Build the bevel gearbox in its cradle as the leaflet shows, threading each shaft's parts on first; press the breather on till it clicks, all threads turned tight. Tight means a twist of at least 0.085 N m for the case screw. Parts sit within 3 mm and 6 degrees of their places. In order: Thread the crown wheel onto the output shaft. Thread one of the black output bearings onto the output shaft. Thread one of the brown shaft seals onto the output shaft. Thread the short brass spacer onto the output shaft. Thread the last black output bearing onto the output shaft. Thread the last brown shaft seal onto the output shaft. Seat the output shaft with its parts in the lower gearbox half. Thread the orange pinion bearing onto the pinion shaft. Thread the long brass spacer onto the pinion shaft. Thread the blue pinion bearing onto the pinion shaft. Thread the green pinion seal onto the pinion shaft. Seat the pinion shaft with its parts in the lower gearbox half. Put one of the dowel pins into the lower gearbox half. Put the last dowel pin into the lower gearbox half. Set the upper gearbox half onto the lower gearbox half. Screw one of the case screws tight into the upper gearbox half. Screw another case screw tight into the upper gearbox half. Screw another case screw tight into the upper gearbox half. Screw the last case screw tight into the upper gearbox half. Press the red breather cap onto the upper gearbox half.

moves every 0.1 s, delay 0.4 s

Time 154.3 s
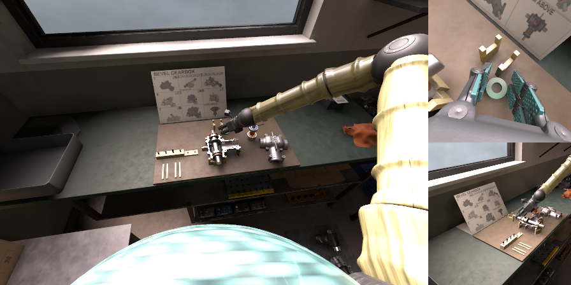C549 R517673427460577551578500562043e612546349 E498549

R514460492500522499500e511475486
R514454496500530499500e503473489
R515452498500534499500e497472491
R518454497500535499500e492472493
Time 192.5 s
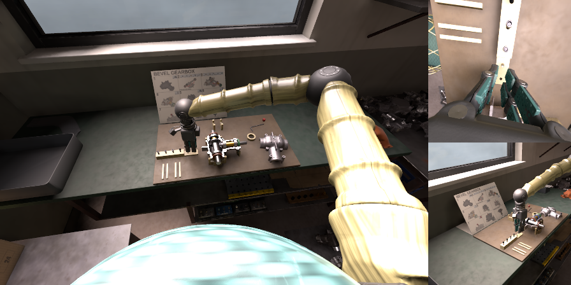C549 R473666386499600500503500600017e584570362 E498549

R500512501
R500506500
hold
hold
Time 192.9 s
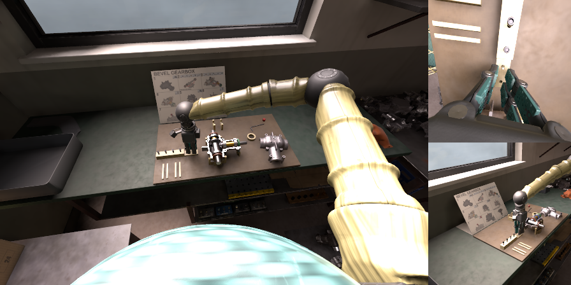C549 R473670386499600500503500600017e584572362 E498549

R500500499500500500483
hold
R500500500
hold
hold
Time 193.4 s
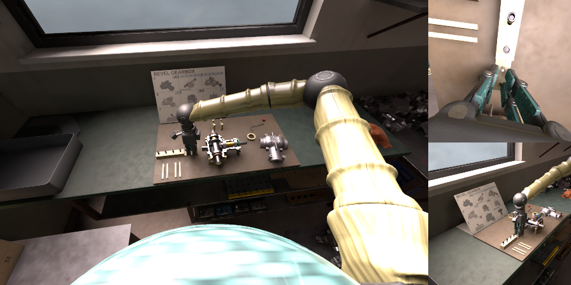C549 R473673387499600500503500600017e583574362 E498549

hold
R500493500
R501485499500501500500
R510473497500508499500
R520464493500517499500e525478493
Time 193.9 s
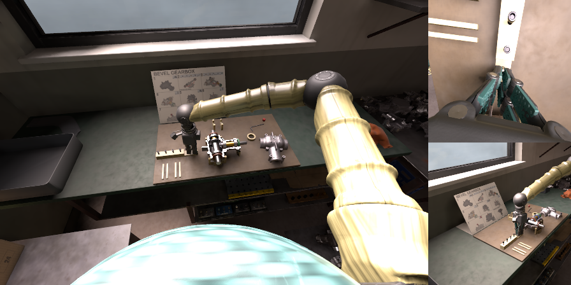C549 R473673387499600500503500600004e583574362 E498549

R532461489500525500500e538476488
R542464487499531500500e545477484
R550473486499533499500e551481480
R554485485499533499500e550489478
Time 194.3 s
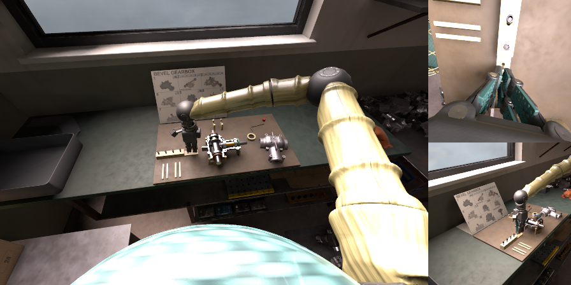C549 R476664385500600500512500599004e589567360 E498549

R555499485499533499500e550496476
R553509485499532499500e546501476
R543511488499527499500e538504479
R530509492500519499500
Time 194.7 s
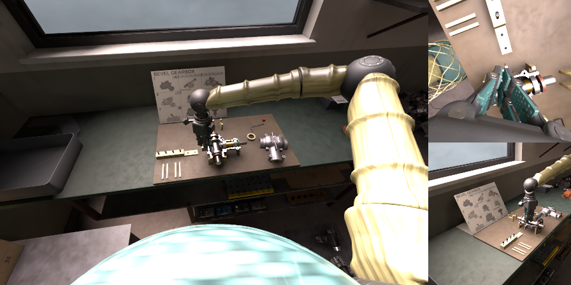C549 R492651381499600501550500587004e605560354 E498549

R515506496500510499500
hold
hold
R500499500
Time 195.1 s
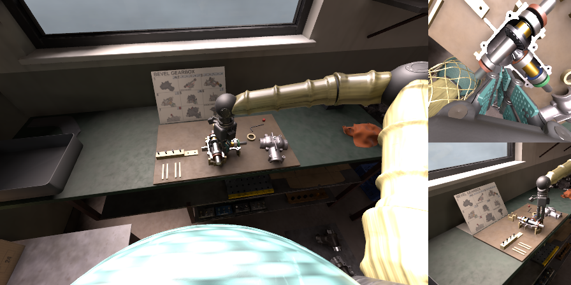C549 R514653374499600500583501555004e625560344 E498549

hold
hold
R498503502
R497505505
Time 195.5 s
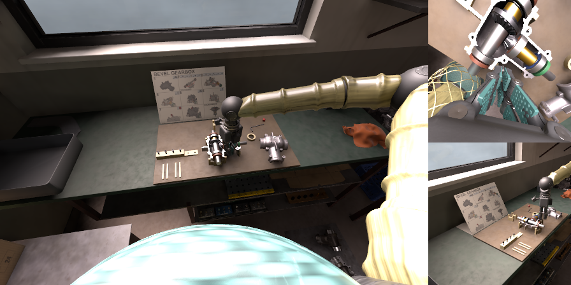C549 R518655373500600500588500548004e628561342 E498549

R497507506
R498507505
R498507502
R499506500
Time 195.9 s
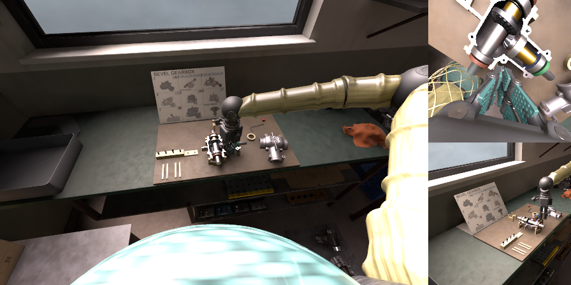C549 R518655374500600500588500548004e628561342 E498549

R500505500
R500503500
hold
R500501500
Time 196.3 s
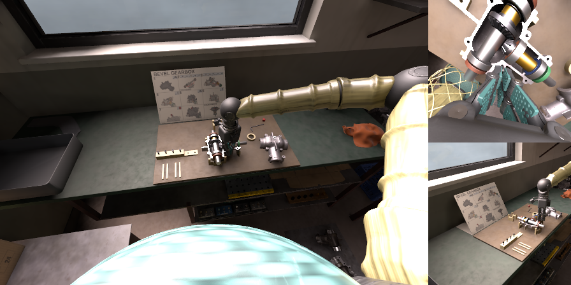C549 R517658376500600500588500548004e626562343 E498549

hold
hold
R500501500
R500503499
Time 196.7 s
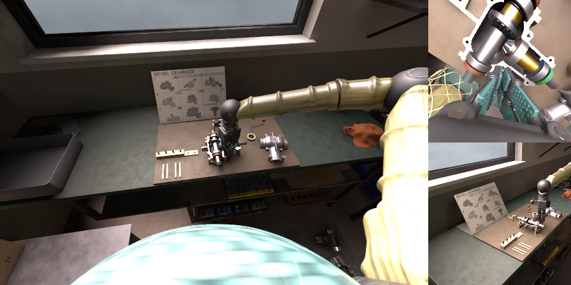C549 R517660376500600500588500548004e626563344 E498549

R500504500
R500504500500500500510
R500503500500500500507
hold
hold
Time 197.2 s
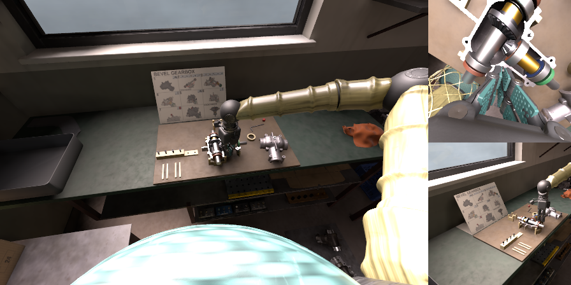C549 R517660376500600500588500548004e626563344 E498549

R499499499
hold
hold
hold
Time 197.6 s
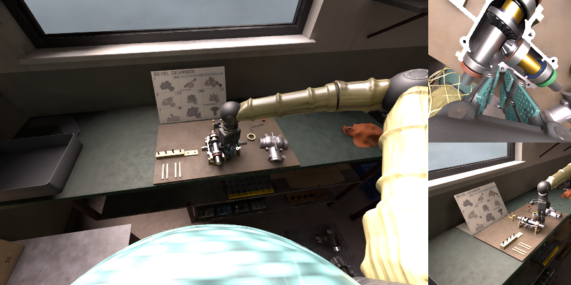C549 R517662376499600500588500548013e626564344 E498549

R500493500
R499484503500501500500
R494475512500503500500
R488470524499506499509e488488506
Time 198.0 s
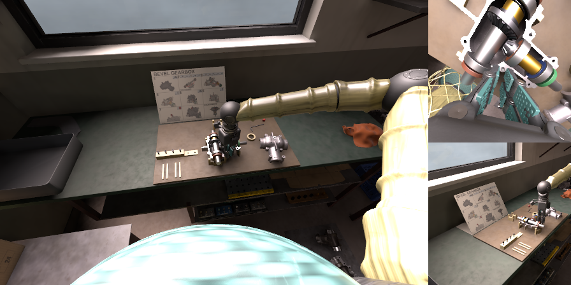C549 R517662376500600500588500548013e626564344 E498549

R481471537499509499500e480490511
R478477546500511500512e471491515
R476486549500512500500e467496517
R476496549501512500504e464503518
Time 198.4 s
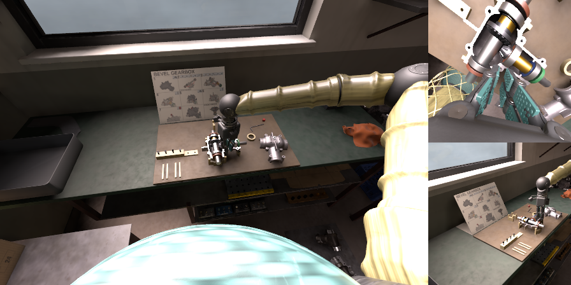C549 R515653380499600500589500545013e625560344 E498549

R478511546501512500500e466512517
R481525539501511500500
R489535523501508500500
R496537508501505500500
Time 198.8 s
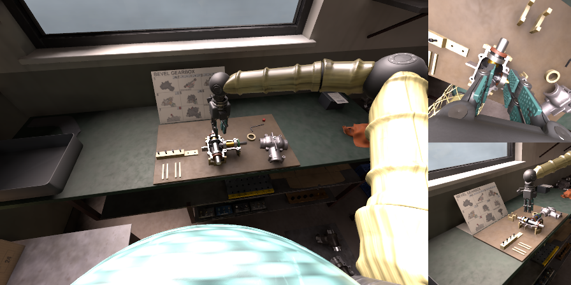C549 R506645400500600499596500529031e613557350 E498549

R500530498
R501519493
R501509493
R501503494501500500500
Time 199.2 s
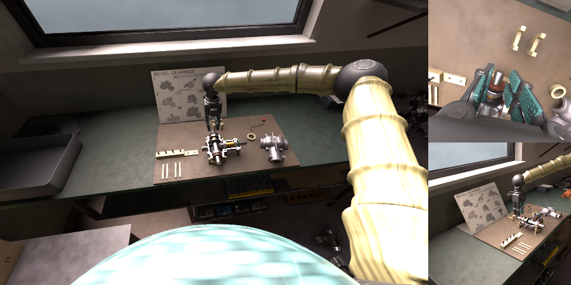C549 R500656413500600499599500515032e600564356 E498549

hold
hold
hold
R500494498
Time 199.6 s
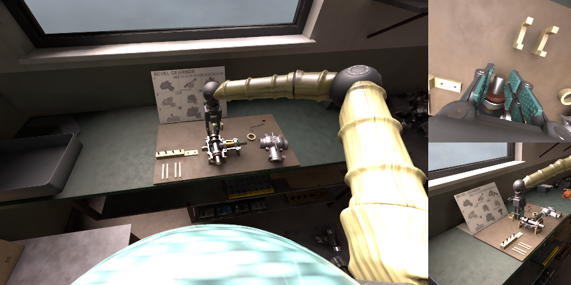C549 R500662412500600500599500513032e600567357 E498549

R499486500499499500500
R499474503499494500500
R500468504500488500500
R504467502500479500500
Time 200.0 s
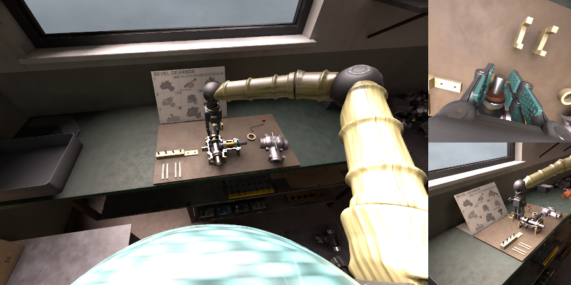C549 R500662412500600501599500514032e600567357 E498549

R510472497500472500508e513491494
R521481492500469500500
R530491489500468500514
R535497487499468500500
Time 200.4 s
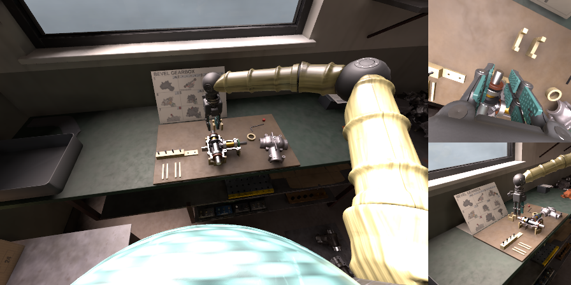C549 R500651413500600500596500527032e601562356 E498549

R536499487499469500508
R535500487500469500500
R535500487500468500507
R536499487499468500500e533505480
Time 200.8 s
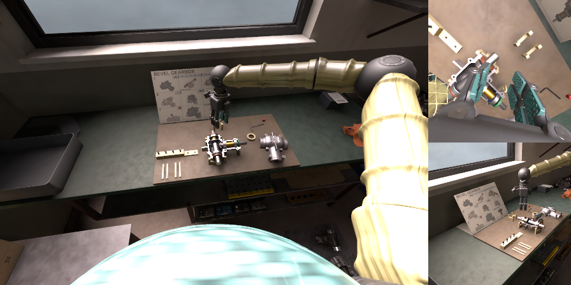C549 R510644409500600501573500569047e610559352 E498549

R536499487499469500507
R535501487500469500500
R535501487500468500507
R535502487500468500500
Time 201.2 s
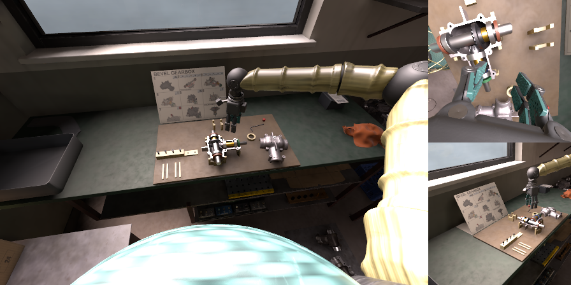C549 R526644403500600501532500595061e625559344 E498549

R535504487500469500508
R534507488499469500500e526509477
R533510488499468499507
R533514488500468499500
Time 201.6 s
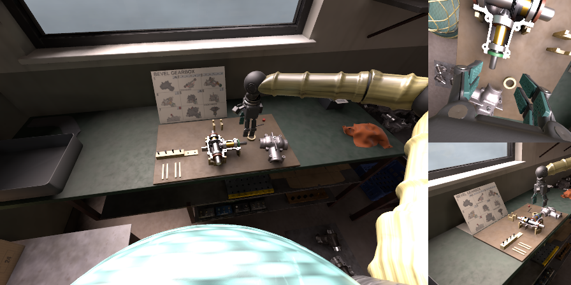C549 R542644397499600501483499599075e639561334 E498549

R531516488500469500500
R530519488500469500500
R529521489500468500500
R528522489500468500500e516512480
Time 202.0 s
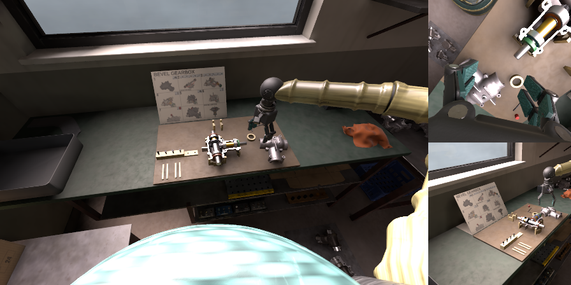C549 R558648392500600500439500579089e650564323 E498549

R526522490500470500500
R521518492500476500500
R515512494500482500500
R508506497500490500500
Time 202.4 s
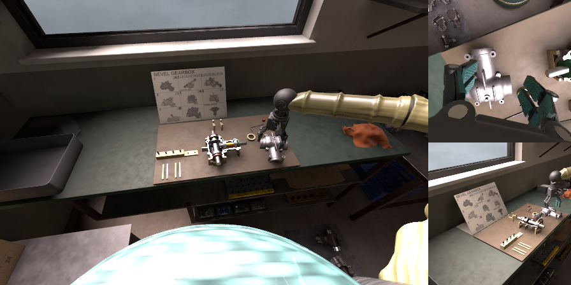C549 R571657387500600500409500541089e659567314 E498549

hold
hold
hold
R499506499501501499495
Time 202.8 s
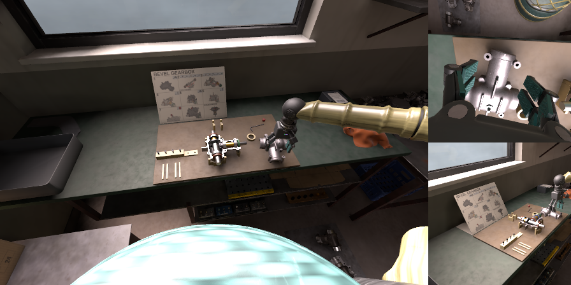C549 R580664384499600500400499508089e664571307 E498549

R499513499501501499493
R499518499
R499520500
R499518500
R499513499
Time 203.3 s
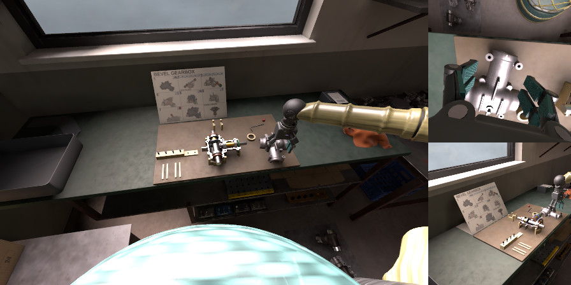C549 R580665384500600500400500508089e664571307 E498549

hold
R500501500
R500500500501500500460
R500500500500500500460
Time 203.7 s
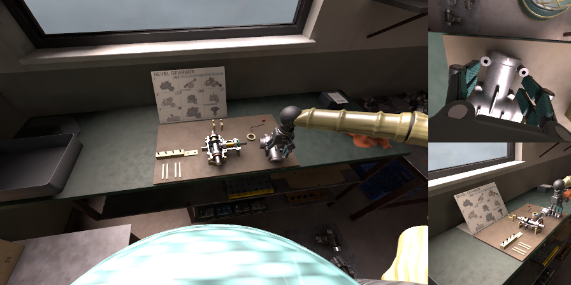C549 R580674384500600500400500508082e663574308 E498549

R499499500500500500460
R499500500500500500470
hold
hold
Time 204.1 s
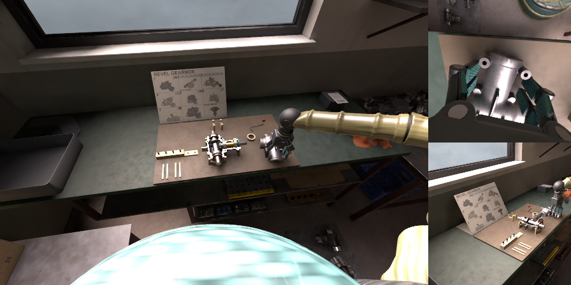C549 R580675384500600501400500508081e663574309 E498549

hold
hold
R499493500e503502497
R498486500500502500500
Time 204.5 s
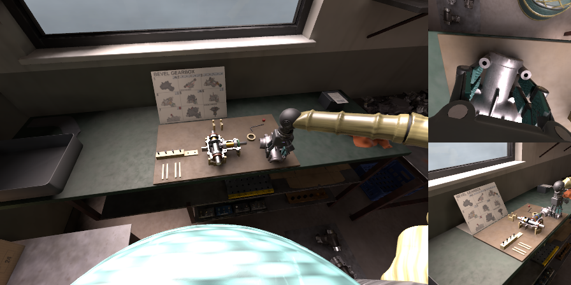C549 R580675384500600501400500508070e663574309 E498549

R491479500501508500500
R481474500501515500500
R472475502501522500500
R467479504501527499500
R466481506500529500500
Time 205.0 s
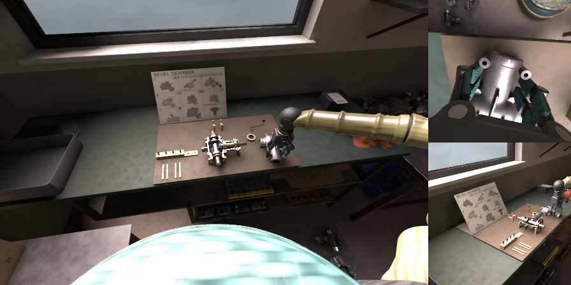C549 R579674383500600500400500510070e663575308 E498549

R467480508501530500500
R469480509501530500500e482495520
R470480511501529500500e481496520
R472481513501529500500
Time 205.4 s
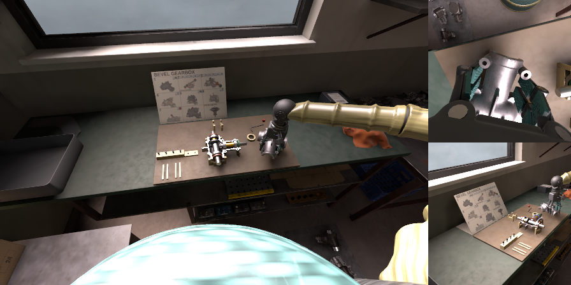C549 R567663385500600500411500547070e657570316 E498549

R474481514501530499500
R475482514500530499500
R476482515501529499500
R478483516502529499500e481494516
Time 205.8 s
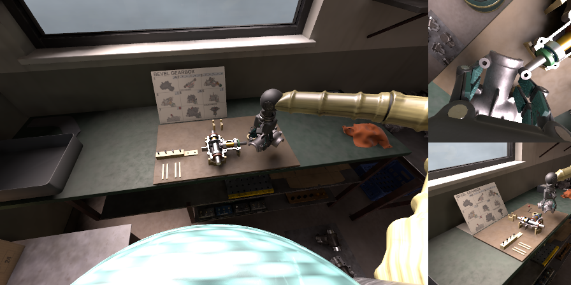C549 R555655389500600500438500578070e651568323 E498549

R479484516501529499500
R481487516500529499500
R482488516501529499500
R484489515501529499500
